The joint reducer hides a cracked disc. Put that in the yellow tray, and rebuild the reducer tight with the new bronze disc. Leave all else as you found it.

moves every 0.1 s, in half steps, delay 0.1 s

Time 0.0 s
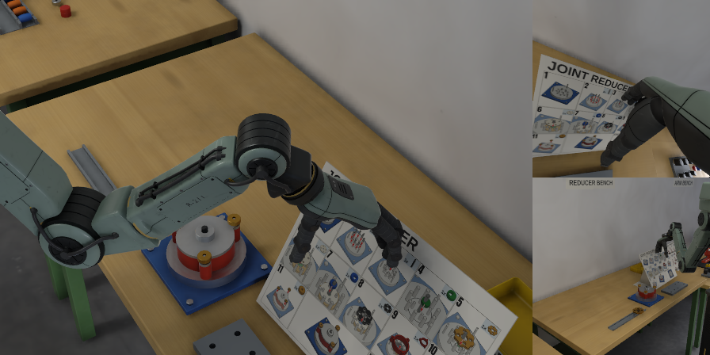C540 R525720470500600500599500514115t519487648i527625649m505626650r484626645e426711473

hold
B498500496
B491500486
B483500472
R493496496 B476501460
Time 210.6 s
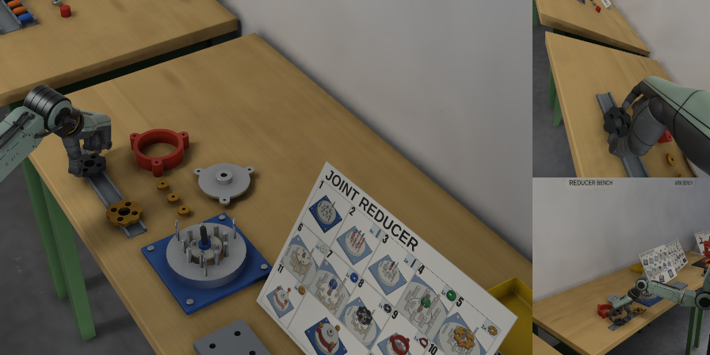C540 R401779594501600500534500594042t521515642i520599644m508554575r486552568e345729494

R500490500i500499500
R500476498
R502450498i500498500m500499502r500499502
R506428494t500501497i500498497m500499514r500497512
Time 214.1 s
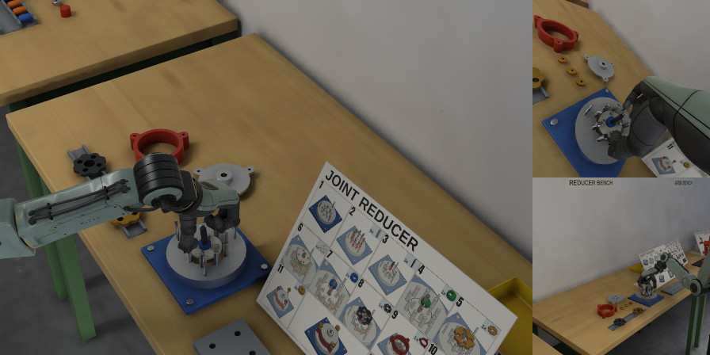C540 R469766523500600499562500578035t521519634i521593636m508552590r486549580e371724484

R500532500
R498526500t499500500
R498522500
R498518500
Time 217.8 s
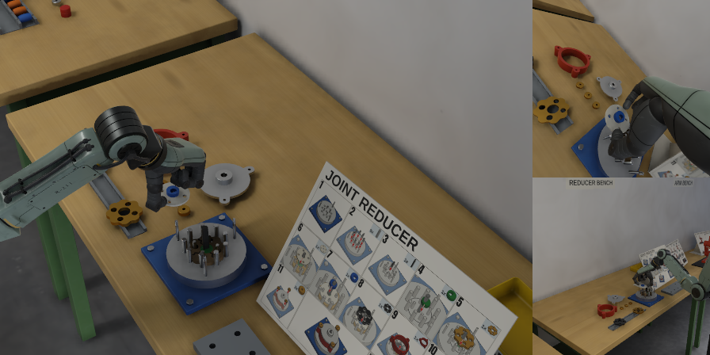C540 R452753539500600499562500578032t521521632i521591633m508554576r486551567e361727487

R403500589
R405500587502498502500
R408502585
R420516574
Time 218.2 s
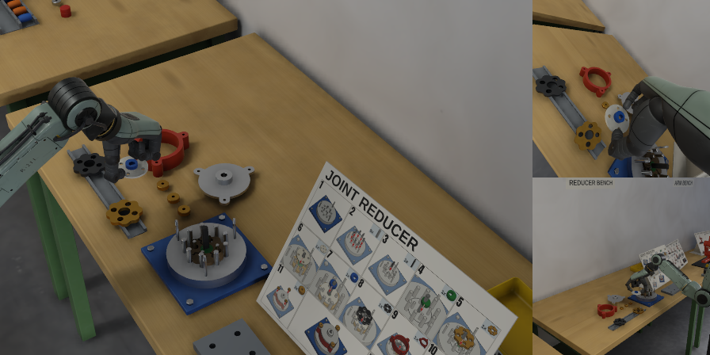C540 R430753559500600499562500578032t521521632i521591633m508554576r486551567e350730489

R435534559
R456556540
R475574523500498500500
R490582507
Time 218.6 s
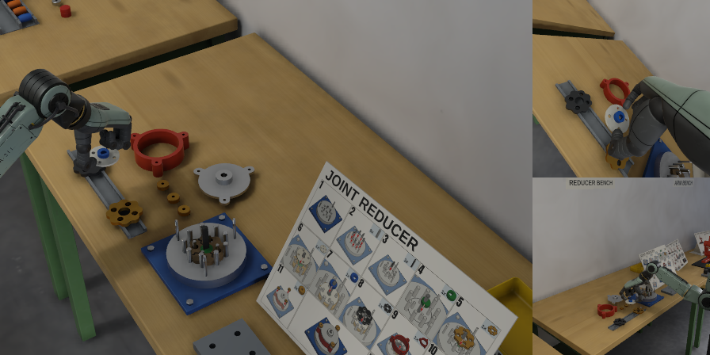C540 R415760572500600499562501579032t521521632i521591633m508554576r486551567e344730488

R498582500
R502568498
R502550498502500500500
R502532498
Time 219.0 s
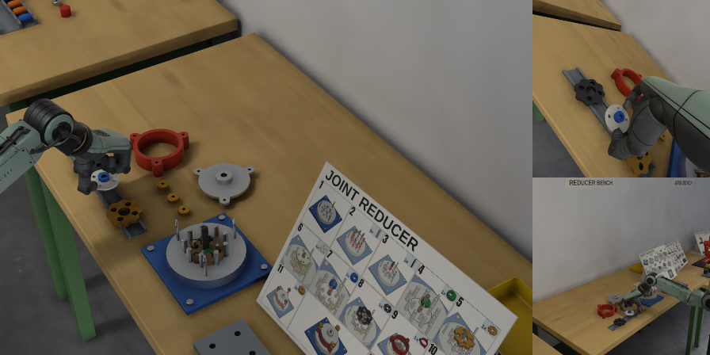C540 R414777574500600499561501579032t521521632i521591633m508554576r486551567e341731485

R500520498t500504500i500495499
R500508500t500501500i500498500
Rt500500501i500500501
Rt500499502i500501502
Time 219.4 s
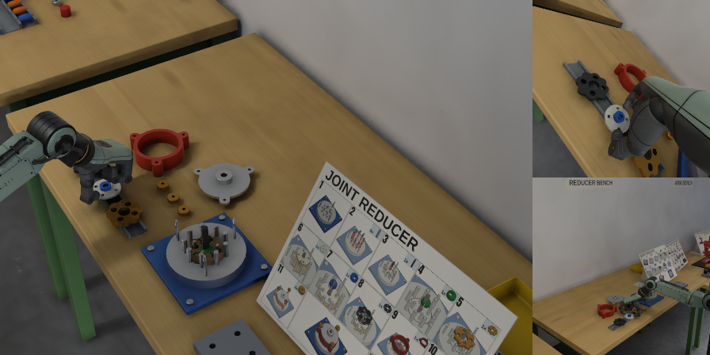C540 R414782573500600499561500579032t520521632i521591634m508554576r486551567e340731485

Rt498499502i499502502
Rt499498502i499502502
Ri500501502
hold
Ri500500501
hold
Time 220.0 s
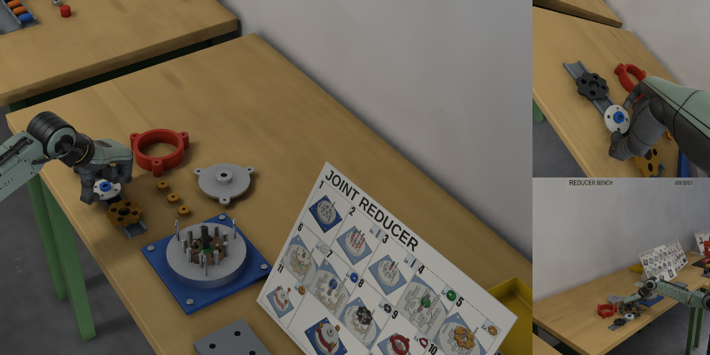C540 R414782573500600499561500579035t520519635i521593637m508554576r486551567e340731485

hold
R500490500t500498504i499502504
R500476500
R502454498i500501502m500499503r500499503
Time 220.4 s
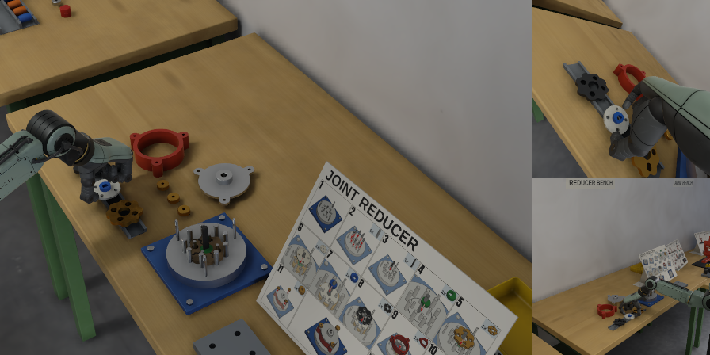C540 R414780573500600499561501579038t519517638i520595640m508554576r486551567e340731485

R504432496i500500499m500500507r500499506
R515416487m500500507r500499506
R529410475t500500499m500500507r500499507
R548420456m500500506r500499506
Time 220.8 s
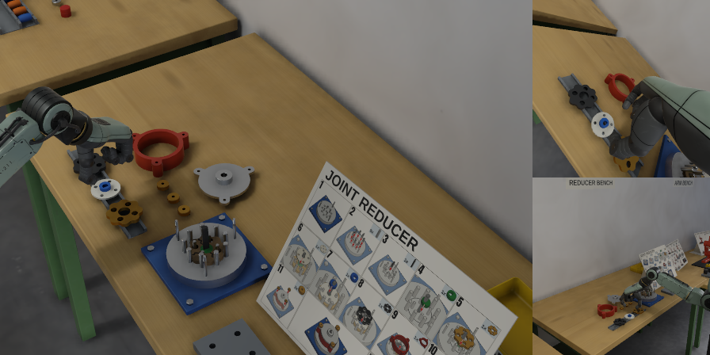C540 R416764571500600500561500579038t520517639i520595640m508553583r486550574e342731486

R567438437m500499505r500499505
R582464424
R592482417
R595496411m500500501
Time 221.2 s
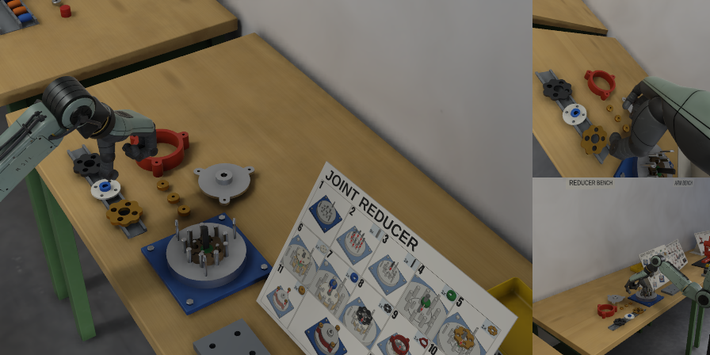C540 R432753557500600500561500579038t520517638i520596640m508552589r486549579e349730488

R595498411
R595500413
R592500415
R584500422
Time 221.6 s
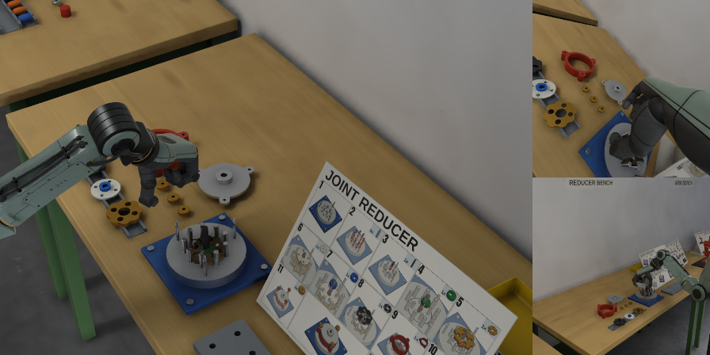C540 R450753540500600500561500579038t520517638i520596640m508552590r486549580e360727487

R572500432
R555506449
R536514466500502498500
R519532483
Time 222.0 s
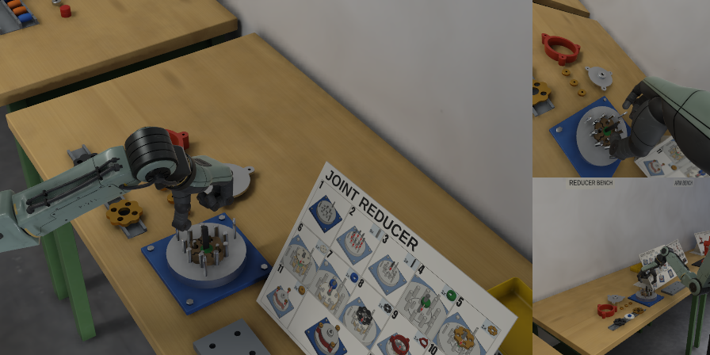C540 R467754524500600500561500579038t520517638i520596640m508552590r486549580e372724485

R506546494
R500542500
R498530500
R498514500
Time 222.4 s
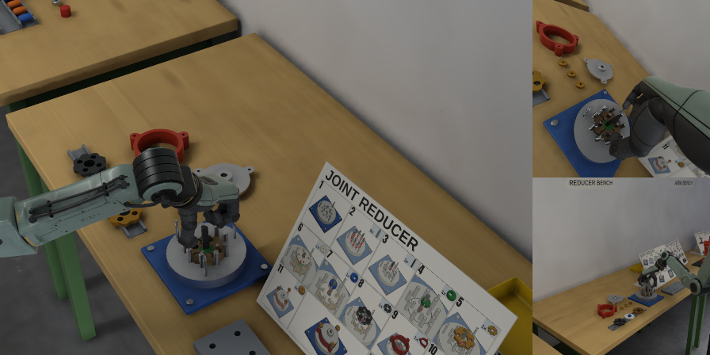C540 R469762522500600500561500579038t520517638i520596640m508552590r486549580e372724484

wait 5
R500500500
hold
hold
R500514502
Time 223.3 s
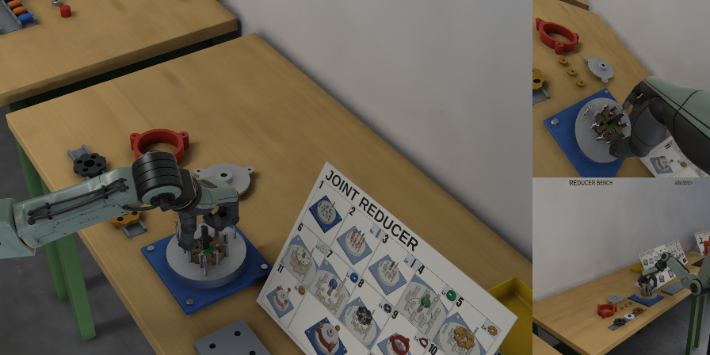C540 R469763522500600500562500579038t520517638i520596640m508552590r486549580e371724484

R500528502
R500536502
R500536500
R500534500
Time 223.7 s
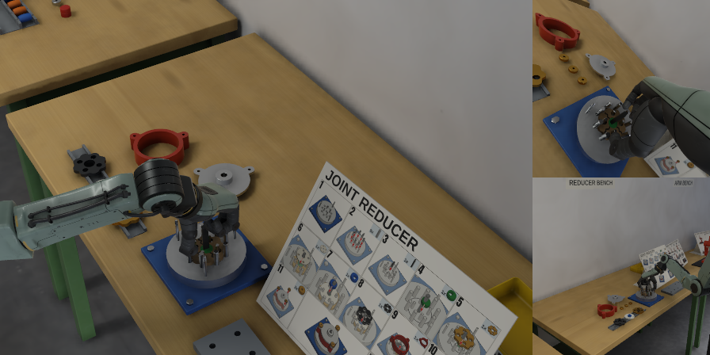C540 R469768523500600500562500579038t520517638i520596640m508552590r486549580e370725484

R500526500
R498514500
hold
Rt501499501
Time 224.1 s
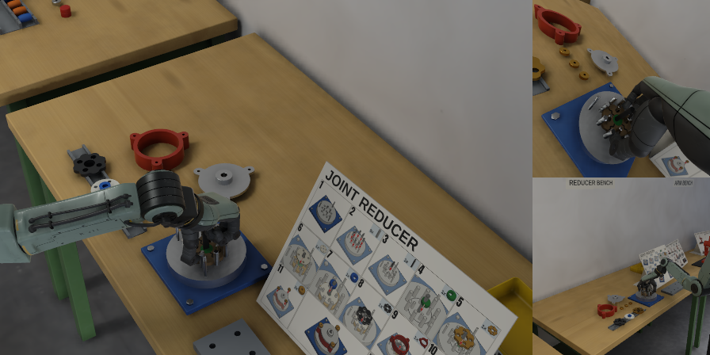C540 R469773522500600500562500579038t519517638i520596640m508552590r486549580e370725484

Rt501501497i500498497
Rt501504500i501495500
Rt502513498i502487498m500500497r500500497
Rt502520496i503481496m500499496r500500496
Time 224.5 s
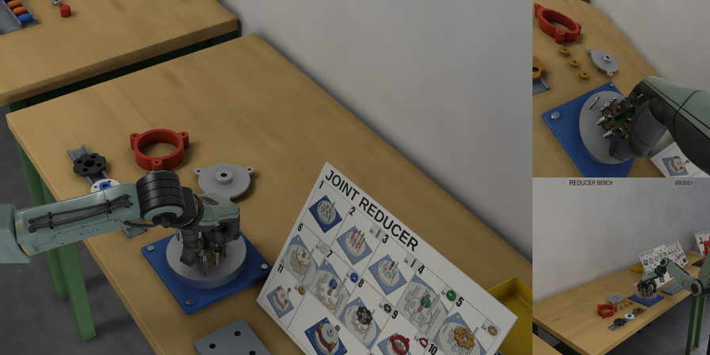C540 R469774522500600500562500579038t520517637i520595638m508552590r486549580e370725484

Rm500500496
Rm500500496r500500497
Rm500500496r500500497
Rt502519495m500500496r500500497
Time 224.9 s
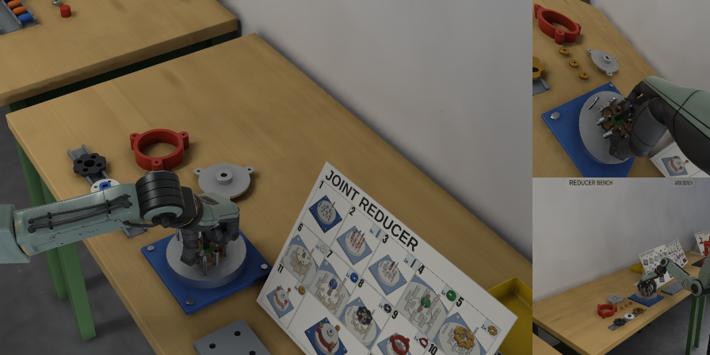C540 R469773522501600500562500579037t520518637i520594639m508552585r487549575e369725484

Rm500500496r500501497
hold
R498500500t502518496m500500497r500501497
R498492500
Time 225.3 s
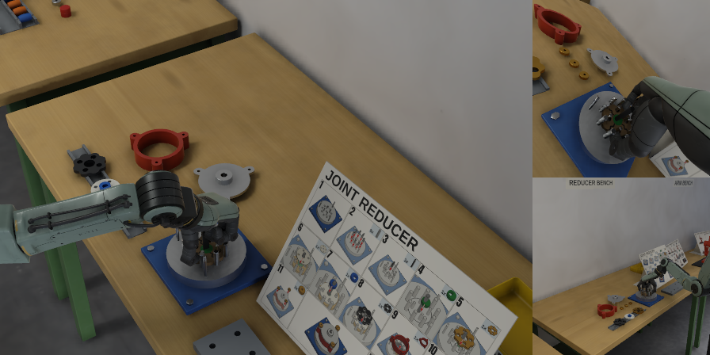C540 R469773522501600500562499579037t520518637i520594639m508552580r486549572e369725484

R500480500m500501498r500501497
R500468502
R498464500t502519496m500502498r500502498
R500462500
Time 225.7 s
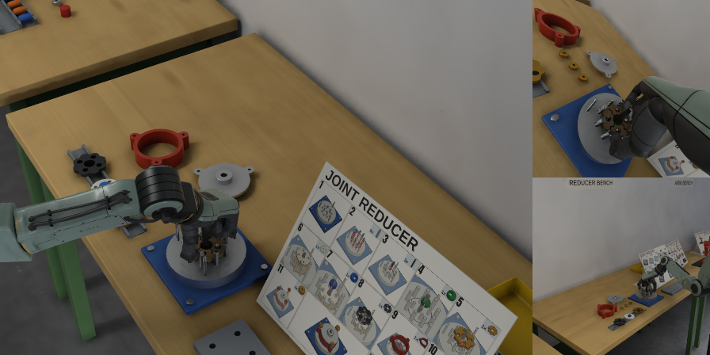C540 R469770522500600500561500579037t519518638i520594639m508553577r486551568e370725484

R502456500
R502450500
R500438500
R500424500
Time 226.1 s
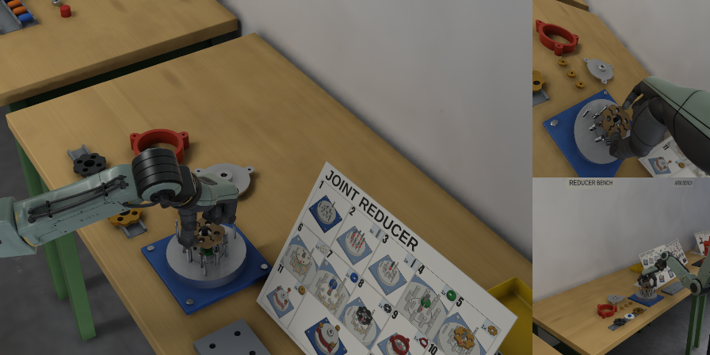C540 R469760523501600500562500579038t519518638i520594639m508554576r486552567e371724484

R500408500
R500398500
R500400500
R500412500
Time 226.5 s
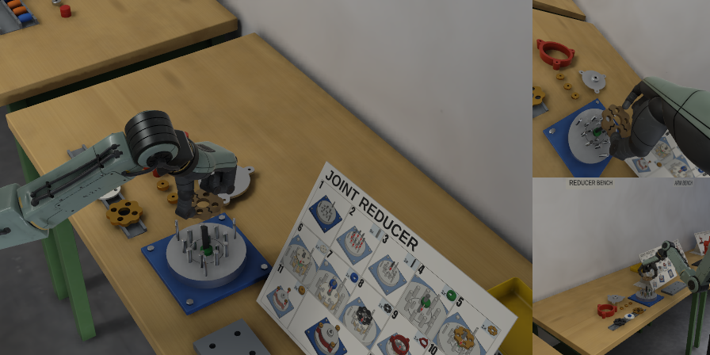C540 R469741522501600500562499579038t520518638i520594639m508554576r486552567e377722485

R500438500
R500464500
R500484500
R500494500
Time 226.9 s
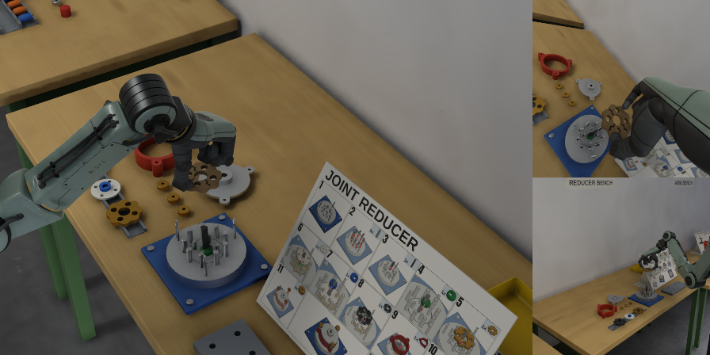C540 R469727522501600500562500579038t519518638i520594639m508554576r486552567e384718486

hold
hold
R500498500
R500490500e502490500
R500476500e502476500
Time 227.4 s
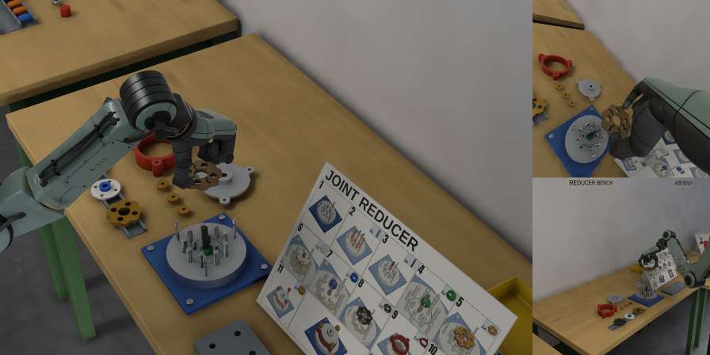C540 R469726523500600500562500579038t519518638i520594639m508554576r486552567e384718486

R500460500e504462500
R498450500e506456502
R498448500e506456502
R500456500e504458500
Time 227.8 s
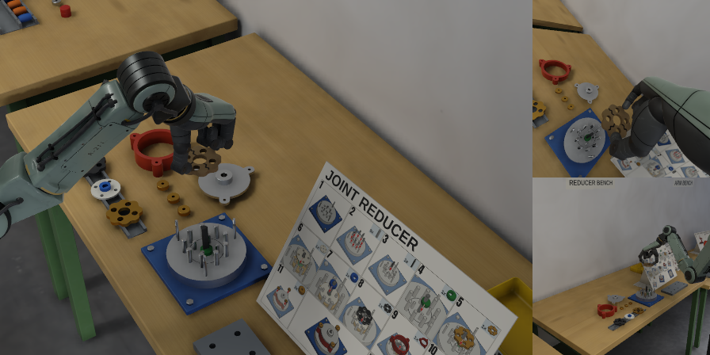C540 R469718523500600500562500579038t519518638i520594639m508554576r486552567e385711486

R500460500e502458500
R500460500e500458500
R500458500e502458500
R500460498e502460500
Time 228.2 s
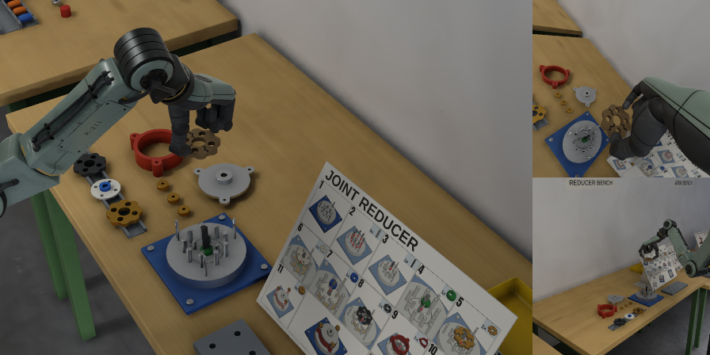C540 R469708523500600500562500579038t519518638i520594639m508554576r486552567e385702486

R500468498e498462500
R500484500e494476500
hold
hold
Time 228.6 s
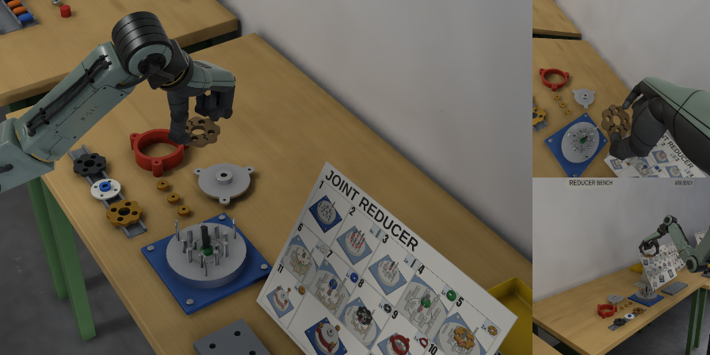C540 R469703522500600500562500579038t520518638i520594639m508554576r486552567e384694486

hold
hold
hold
B503500500
B509500499
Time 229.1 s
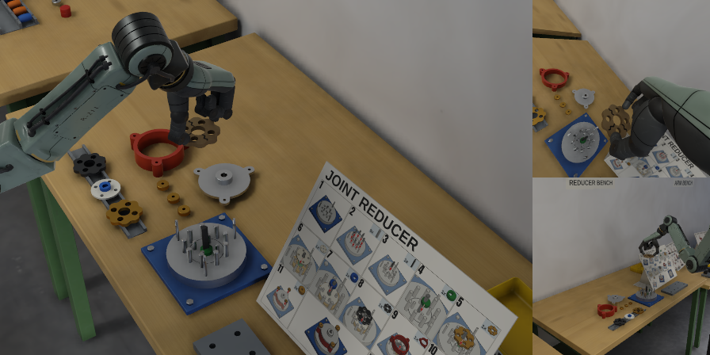C540 R469703523500600500562500579038t519518638i520594639m508554576r486552567e384694486

B516500498
B523500497
R506502498500500502500t503519495i502482495 B531500497
B537500496
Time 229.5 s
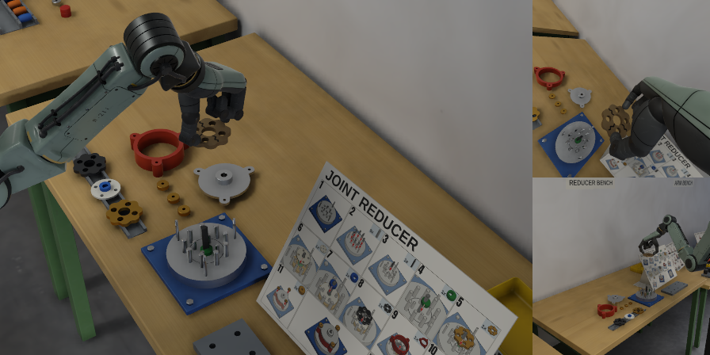C540 R475702521501600500562500578038t520518638i520594639m508554576r486552567e391694484

B543500496
B547500495
B552500494
B556500493
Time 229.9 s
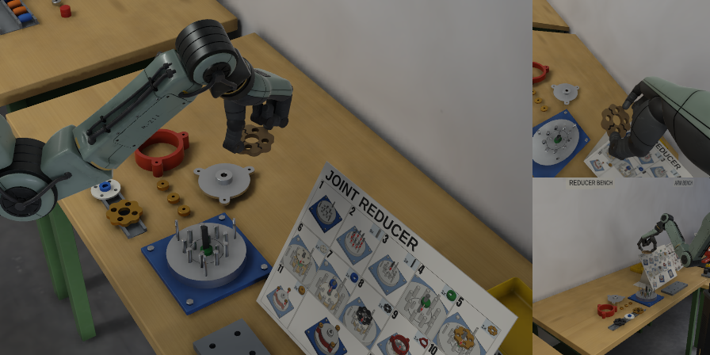C540 R494703516500600500563500578038t521518638i520594639m508554576r486552567e409694481

B559500493
B560500493
B562499493
B563499493
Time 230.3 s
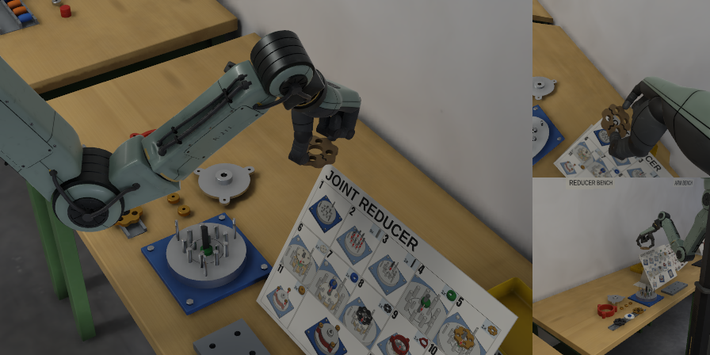C540 R521703508500600500564500576038t521518638i520594639m508554576r486552567e435694475

B561500495
B559500495
B558500493
B555499493
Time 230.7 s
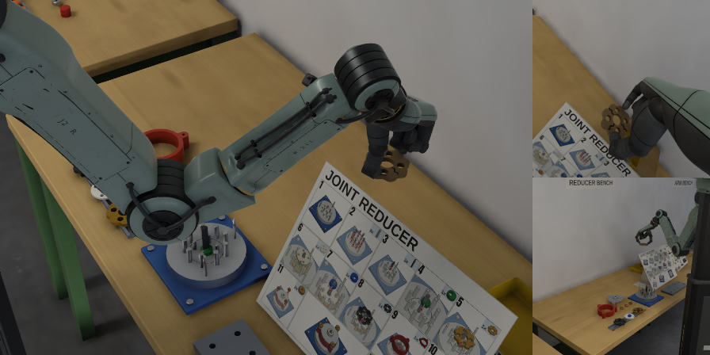C540 R549703500500600500566500575038t521518638i520594639m508554576r486552567e462694468

B550500494
B545500497
Rt501519495 B540500496
R494496502 B534500496
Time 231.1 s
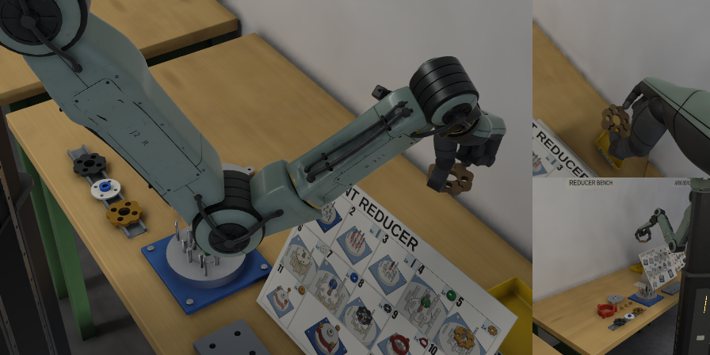C540 R572703492500600500567500574038t521518638i520594639m508554576r486552567e484694462

B527500497
B520500497
B513500498
R496496500 B506500500
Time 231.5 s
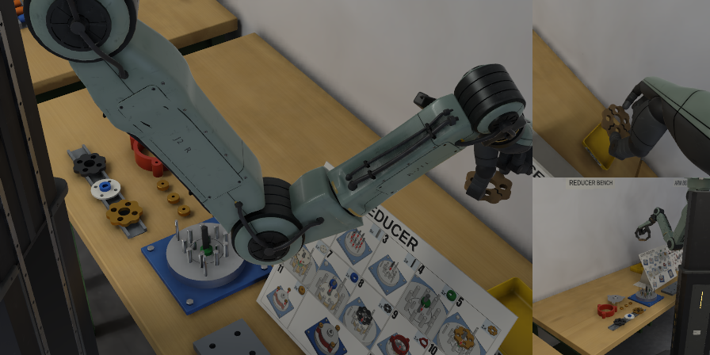C540 R584703487500600500568500573038t521518638i520594639m508554576r486552567e496694458

hold
hold
R502502500500506500500
R512512500502516502500
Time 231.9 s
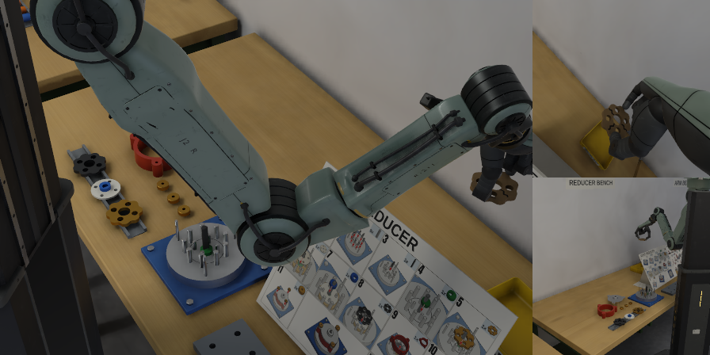C540 R585703487500600500568500573038t521518638i520594639m508554576r486552567e498694458

R522524499502530504500
R528534497502542506500t500519495i503482495
R532546497504556506500
R536558499504566508500
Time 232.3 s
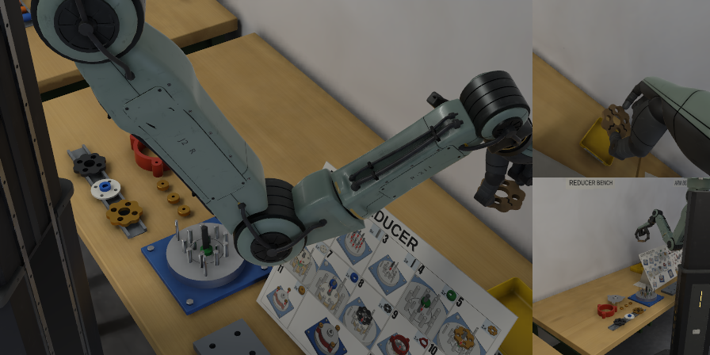C540 R589708487496600502582502557038t520518638i520594639m508554576r486552567e496695459

R538568497502568508500
R536576497500568508500
R532580495498568510500
R528582495498566510500
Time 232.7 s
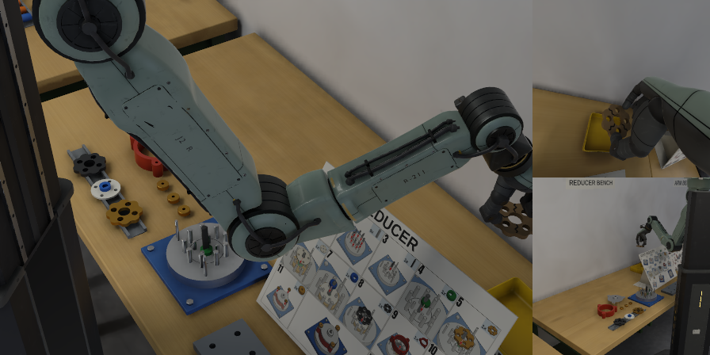C540 R597723486491599508599508510037t519518637i520594639m508554576r486552567e494696462

R524586495498564510500
R520588495496562510500
R516582495496554510500
R514576496496548508500
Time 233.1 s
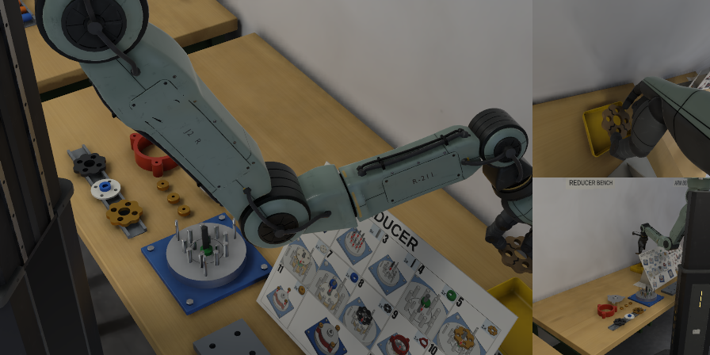C540 R602742485486598512591518462037t519518637i520594639m508554576r486552567e498693467

R510572496496544508500
R506564496496538508500
R506548496496528506500
R504530498498518502500
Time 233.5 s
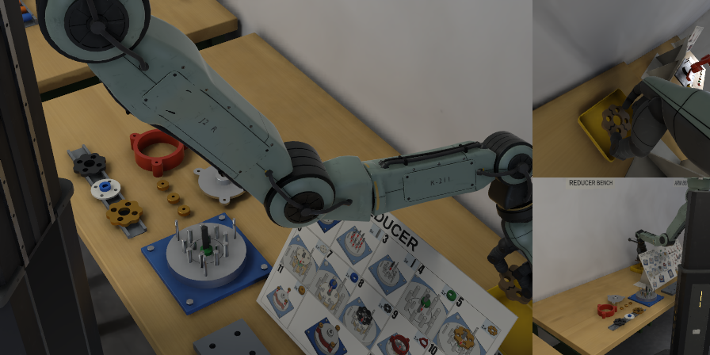C540 R605759485483597516571523434037t519518637i520594639m508554576r486552567e507687471

R502514500498510500500
hold
hold
hold
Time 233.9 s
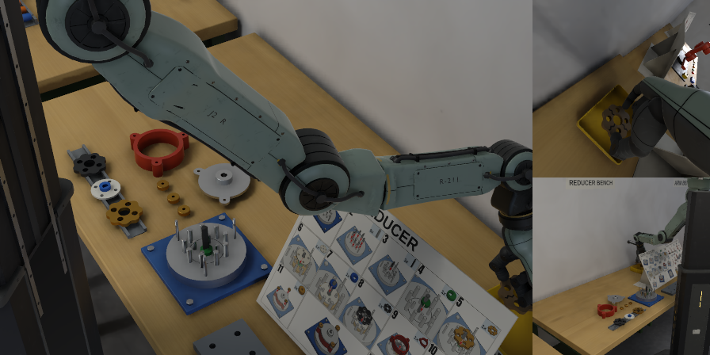C540 R605763484483597516564523427037t519518637i520594639m508554576r486552567e511684472

Rt503519496
hold
hold
R500506498
R500518498
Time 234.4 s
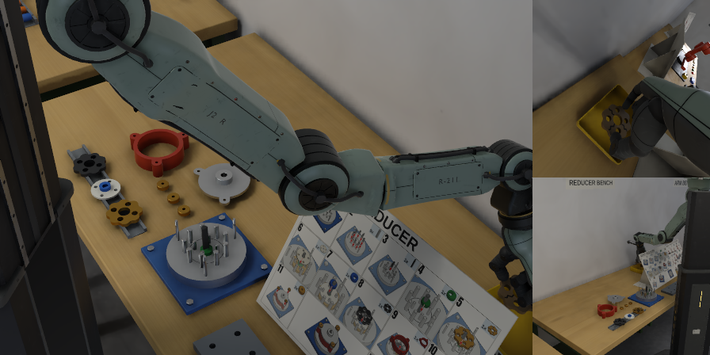C540 R605763484483597516565523427037t519518638i520594639m508554576r486552567e510684472

R502530498
R502540498
R504542498
R502538498
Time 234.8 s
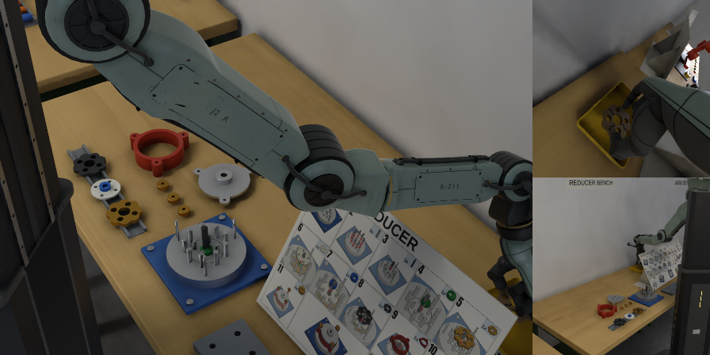C540 R605770484482597516565523427037t520518638i520594639m508554576r486552567e513682473

R502528500
R500518500
R500510500
R498510500
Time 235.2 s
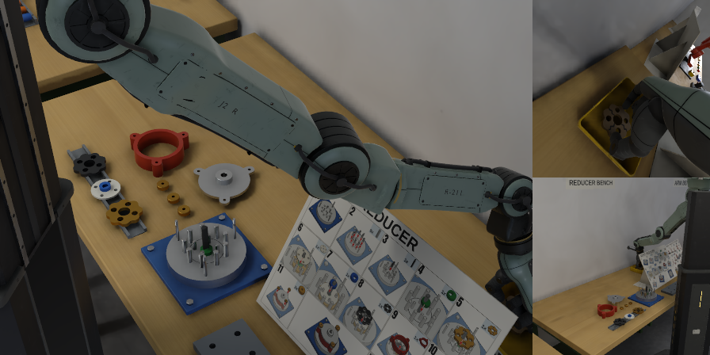C540 R606777484483597516565523427037t520518638i520594639m508554576r486552567e518677474

R500506500
Rt502514497i502486497
R500500500t501505499i501495499
Rt500500501i500500501
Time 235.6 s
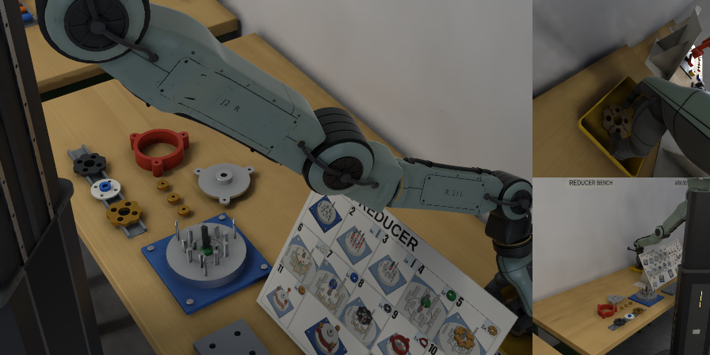C540 R606779484483597516565523427038t520518638i520594639m508554576r486552567e519676474

Rt499499502i500501502
Rt499499503i499502503
Rt500498503i500503503m500499503r500499503
hold
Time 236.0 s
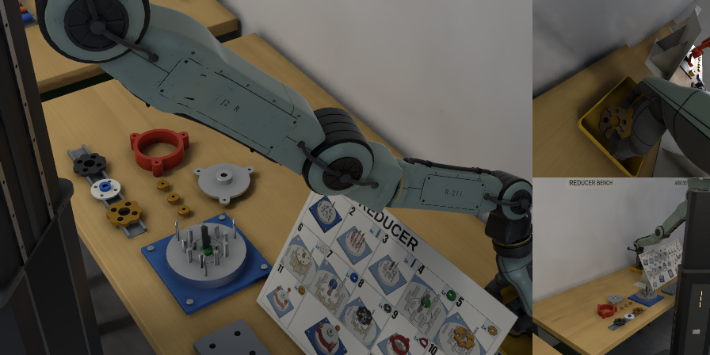C540 R606779484483597516565523427039t519517640i520596641m508554576r486552567e519676474

Rt500499501i500501502
Ri500500501m500500501
hold
hold
R500490500
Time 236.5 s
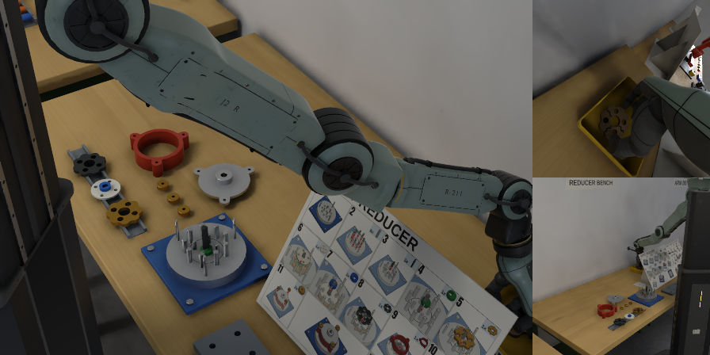C540 R606779484483597516565523427041t519515642i520597644m508553579r486551570e519676474

R500476500
R500458500m500500502r500499502
R498444500m500499506r500498505
R498436502502496500500m500500507r500499506
